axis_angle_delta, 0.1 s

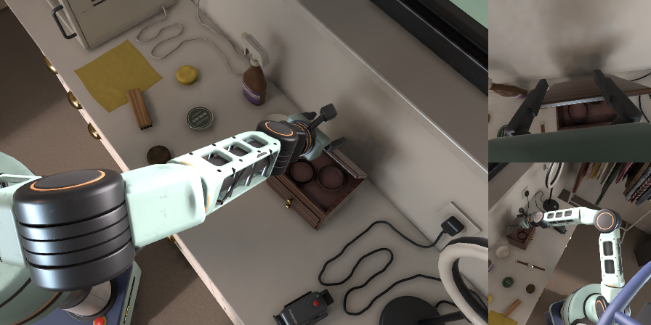R 704 311 272, 50 60 -63, 77 -64 0, 76. Camera 574 -168 1066, -4 43 -90, 99 12 1

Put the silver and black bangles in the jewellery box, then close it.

position: -3.3 -3.5 2.2; rotation: -0.69 0.73 0.04 2.5; gripper: 8.0
